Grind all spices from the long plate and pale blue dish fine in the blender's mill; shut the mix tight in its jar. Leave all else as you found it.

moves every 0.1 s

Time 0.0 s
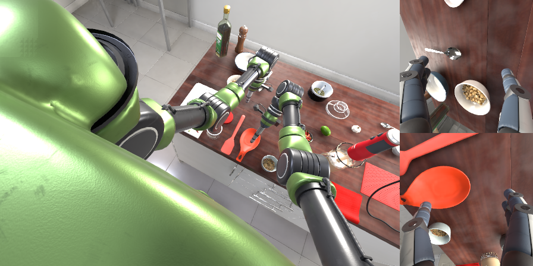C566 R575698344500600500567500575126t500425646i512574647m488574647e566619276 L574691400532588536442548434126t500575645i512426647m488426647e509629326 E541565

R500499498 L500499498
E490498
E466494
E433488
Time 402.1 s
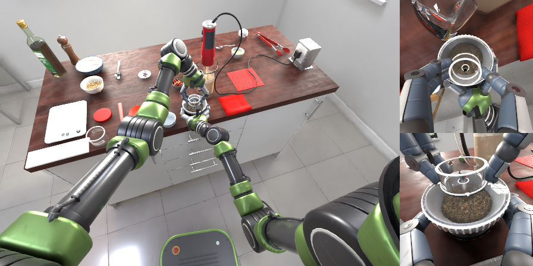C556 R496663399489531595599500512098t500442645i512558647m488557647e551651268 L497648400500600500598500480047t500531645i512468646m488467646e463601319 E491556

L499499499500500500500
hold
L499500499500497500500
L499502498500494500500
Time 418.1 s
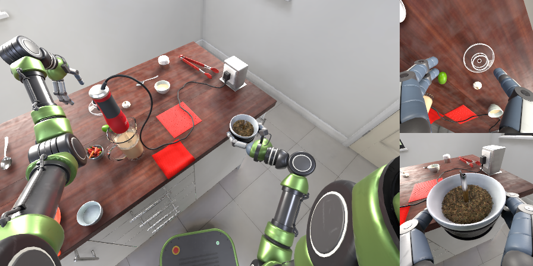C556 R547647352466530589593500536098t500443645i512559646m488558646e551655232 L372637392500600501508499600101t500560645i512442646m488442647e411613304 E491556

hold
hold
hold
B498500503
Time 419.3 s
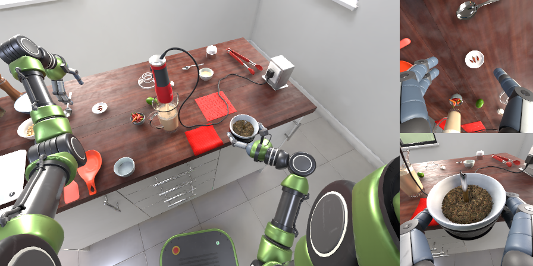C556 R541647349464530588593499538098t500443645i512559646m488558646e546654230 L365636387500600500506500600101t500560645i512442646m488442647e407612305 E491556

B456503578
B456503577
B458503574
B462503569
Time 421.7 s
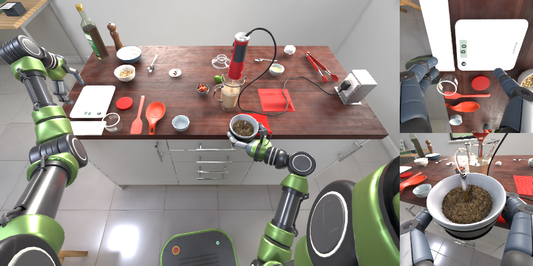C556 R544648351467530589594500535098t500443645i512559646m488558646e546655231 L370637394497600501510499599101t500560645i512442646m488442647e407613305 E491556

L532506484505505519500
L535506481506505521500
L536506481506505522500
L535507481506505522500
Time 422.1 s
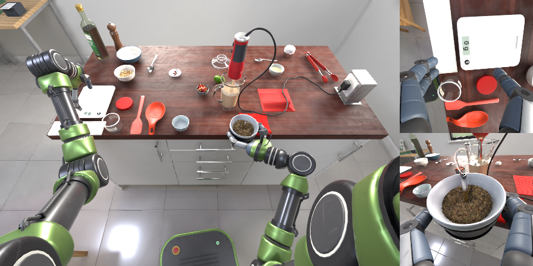C556 R544648351467530589594500535098t500443645i512559646m488558646e546655231 L381639388474596509516495599101t500560645i512442646m488442647e419628298 E491556

L535508482505505522500
L534508482505505522500
L534509482505505522500
L534510481506505522500
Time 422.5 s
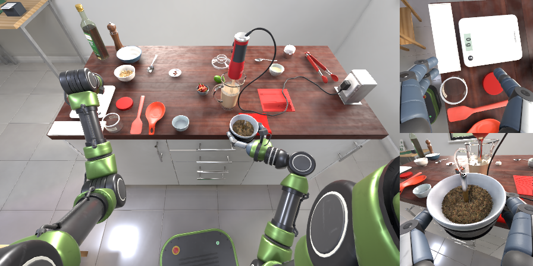C556 R544648351467530589594500535098t500443645i512559646m488558646e546655232 L391642383452586517523494597101t500560645i512442646m488442647e431640288 E491556

L533511481506505522500
L533512482506505522500
L532514482506505522500
L532516482506505522500
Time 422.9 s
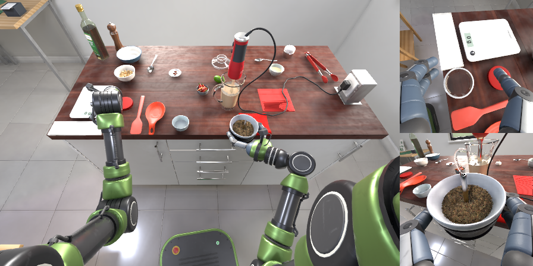C556 R544648352467530589594500535098t500443645i512559646m488558646e545655232 L401646378434571525530495595101t500560645i512442646m488442647e440649274 E491556

L531519482506505522500
L530520483506505522500
L530523483506505522500
L529525484506506522500
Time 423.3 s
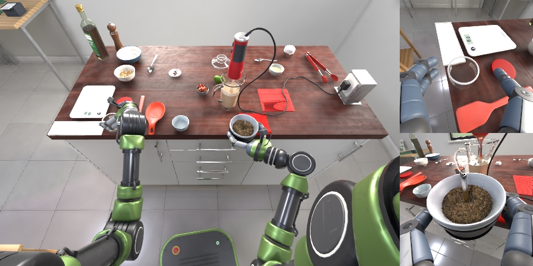C556 R544648352467530589594500535098t500443645i512559646m488558646e545655232 L410652373420551533536496593101t500560645i512442646m488442647e445655259 E491556

L529526484506506522500
L527526485505505521500
L520518489504504515500
L511510493
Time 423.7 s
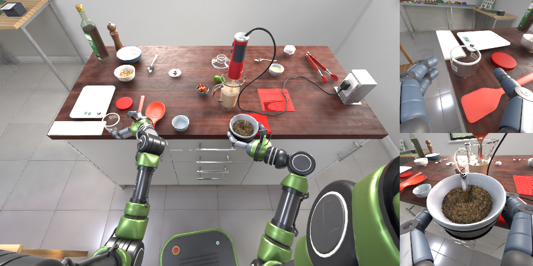C556 R544648352467530589594500535098t500443645i512559646m488558646e545655232 L418659369414531540542500591101t500560645i512442646m488442647e447657247 E491556

hold
hold
hold
hold
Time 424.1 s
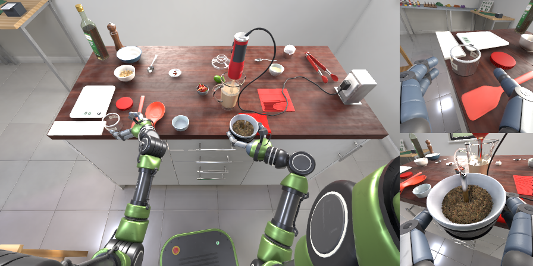C556 R544648352467530589594500535098t500443645i512559646m488558646e545655232 L419660369413530540542500591101t500560645i512442646m488442647e447657246 E491556

hold
hold
L499499499
hold
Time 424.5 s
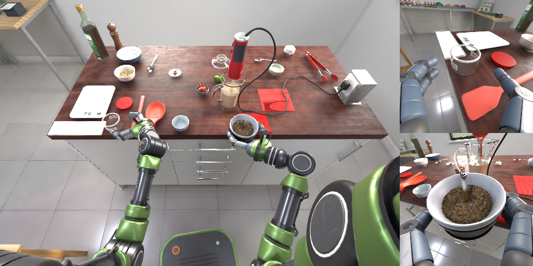C556 R544648352467530589594500535098t500443645i512559646m488558646e545655232 L419660369413530540542500591101t500560645i512442646m488442647e447657246 E491556

hold
L490505503500500501500t500494500i500506500m500505500
L481511506
L473516509500499501500t500494500
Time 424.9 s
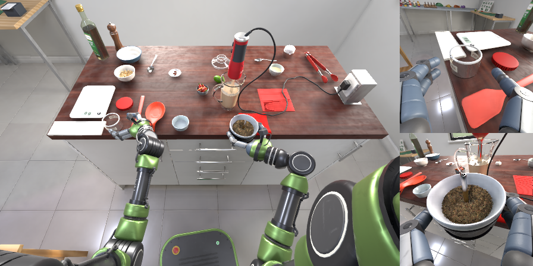C556 R544648352467530589594500535098t500443645i512559646m488558646e545655232 L416661370413529540542500591093t500556645i512446646m488445647e446657246 E491556

L472516511t500494500i500505500m500505500
L473515511m500505500
L475514510m500502500
L480512507t500492500i500506500m500505500
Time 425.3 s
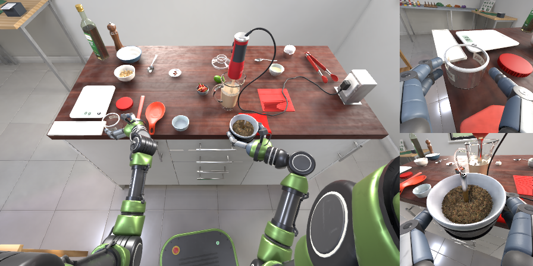C556 R544648352467530589594500535098t500443645i512559646m488558646e546655232 L407667374413529540541501591083t500550645i512450646m488449647e446657249 E491556

L484508505t500500501i500501500m500502500
L491504503t500501500m500501500
L495502501
hold
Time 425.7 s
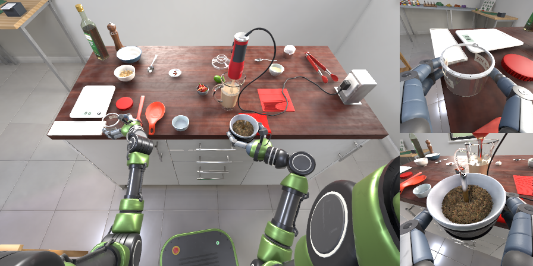C556 R544648352467530589594500535098t500443645i512559646m488558646e546655232 L404669375413529540541501591081t500550645i512452646m488451647e445656251 E491556

hold
hold
Lt500494500i500505500m500505500
hold
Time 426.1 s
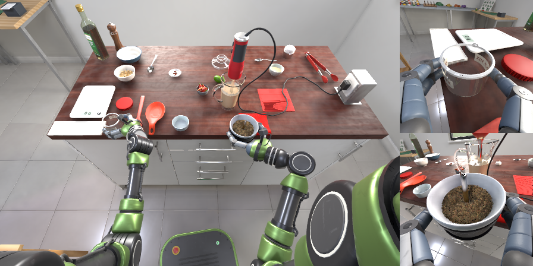C556 R544648352467530589594500535098t500443645i512559646m488558646e545655232 L403669375413529540542500591077t500547645i512453646m488453647e445656251 E491556

Li500506500m500505500
Lt500495500i500505500m500505500
Lt500499500i500501500m500505500
Lt500495500i500503500m500503500
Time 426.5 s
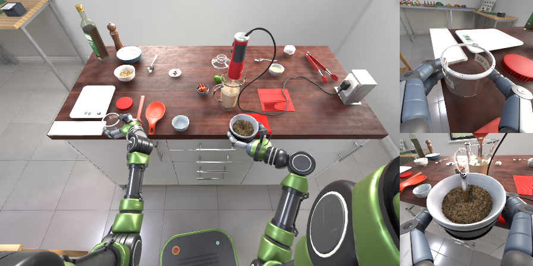C556 R544648352467530589594500535098t500443645i512559646m488558646e545655232 L403669375413529540542500591072t500545645i512456646m488456647e445656251 E491556

Lt500485498i500511499m500510499
Lt500474496i500519498m500518498
Lt500472494i500522497m500521497
Lt500472494i500524497m500523497
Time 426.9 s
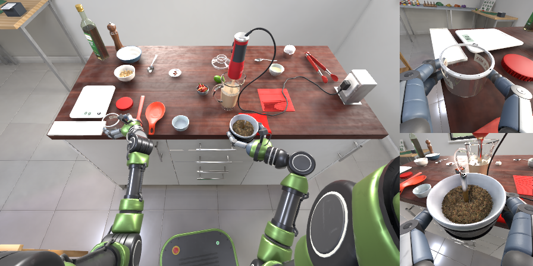C556 R544648352467530589594500535098t500443645i512559646m488558646e545655232 L403669375413529540542501591068t500542645i512457646m488457647e445656251 E491556

hold
hold
L501485499501501500500
R497498501500499500500 L502473500500502500500
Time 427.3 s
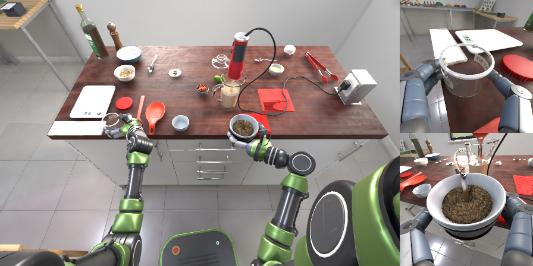C556 R544648352467530589594500535098t500443645i512559646m488558646e546655232 L404667375413529540542500591068t500542645i512457646m488457647e445656250 E491556

R482495509501495499500 L507467500500506500500
R465492520503491498500 L513472500500510500500
R451489528504488498500 L521480501500516500500
R444487532504486498500 L525485502500520500500
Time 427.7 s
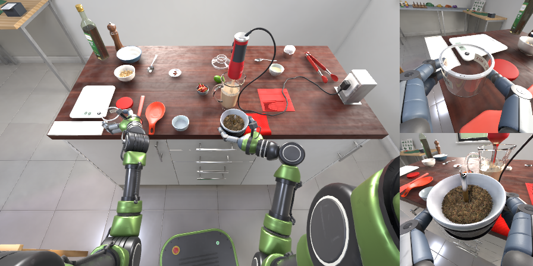C556 R533646358459529587590497543098t500443645i512559646m488558646e550656237 L408659376419529550553501585068t500542645i512457646m488457647e445657249 E491556

R442487532504485497500 L528489502500522500500
R441486532504485497500 L529491502501523500500
R441486532504485497500 L530492502501524500500
R441486533504485498500 L530492502501524500500
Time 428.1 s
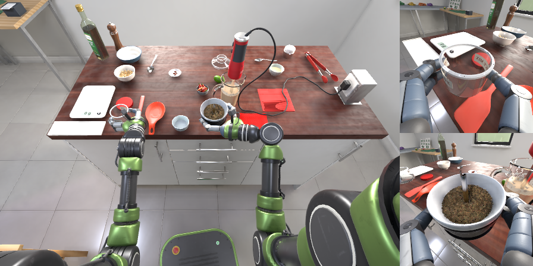C556 R514642369446527580582492557098t500443645i512559646m488558646e554658252 L418656377434529569572500569068t500542645i512457646m488457647e445657243 E491556

R441486533504485498500 L530492502500524500500
R442486533505485497500 L530492503500525500500
R442486533505485497500 L530492503501525500500
R442486533505485497500 L531492504501525500500
